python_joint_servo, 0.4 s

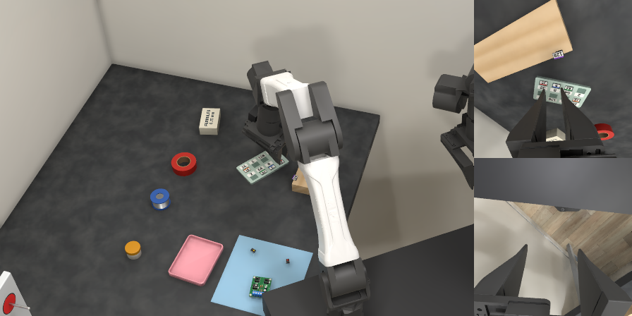R joints 43 12 108 66 88 43, 225 -95 910, -10 -5 -99, 0 100 -5, 75. L joints 2 38 84 44 93 36, 503 263 841, 23 4 -97, -54 84 -10, 23. Camera -657 665 2192, 65 -17 -74, -32 -95 -7
right.servo_j([0.759, 0.209, 1.880, 1.155, 1.537, 0.755])
right.gripper.move(0.075)
left.servo_j([0.043, 0.664, 1.469, 0.774, 1.616, 0.622])
left.gripper.move(0.023)

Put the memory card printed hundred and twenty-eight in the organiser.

left.servo_j([0.030, 0.728, 1.395, 0.943, 1.565, 0.793])
